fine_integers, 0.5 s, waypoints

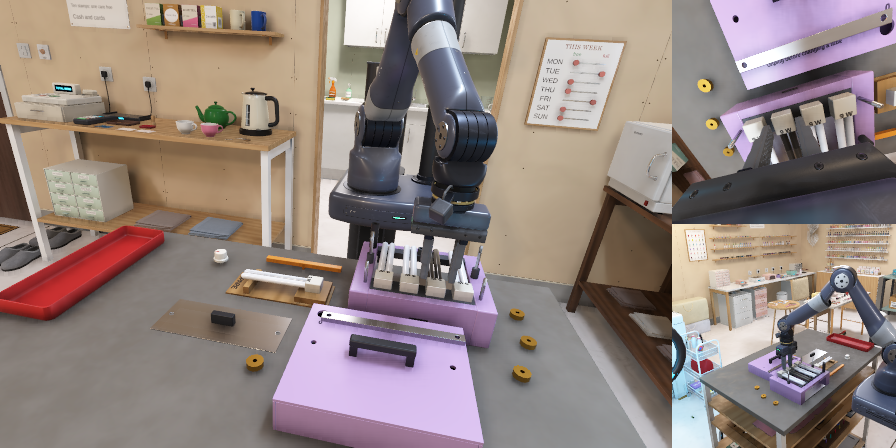R 522 162 982, -1 -1 -100, 0 -100 1, 34. Base. Camera 1094 84 1290, -91 -16 -39, -20 98 6
52239,16164,98166,31351,76,-125,3395,0,0,0

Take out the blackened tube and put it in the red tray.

52194,16210,96031,31354,80,-109,3395,2,3,0
